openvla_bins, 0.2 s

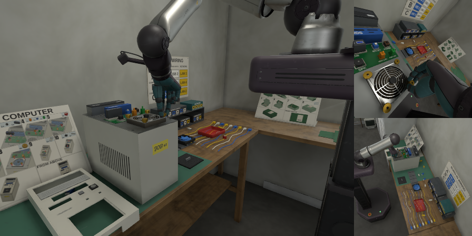R -46 -19 638, 0 97 26, 25 -25 93, 7, tips 17 34 124, 24 55 124, 6 58 125, -10 41 57, -22 41 52. Base. Camera 422, 0 -97 -26

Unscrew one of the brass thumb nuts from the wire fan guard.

128 129 129 128 42 103 0 128 128 128 128 128 128 128 128 128 128 128 128 128 128 128 128 128 128
